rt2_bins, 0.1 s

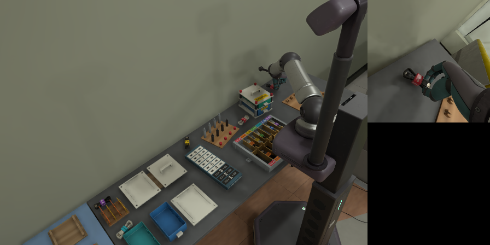R 599 -489 47, 0 0 -100, 25 -97 0, 22, tips 15 29 124, 24 66 125, 6 66 126, -10 40 61, -21 40 55. Base. Camera -398 955 1298, 63 -41 -66, -63 -77 -12

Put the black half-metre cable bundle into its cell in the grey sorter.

0 116 130 139 127 132 125 235 128 128 128 128 128 128 128 128 128 128 128 128 128 128 127 128 128 128
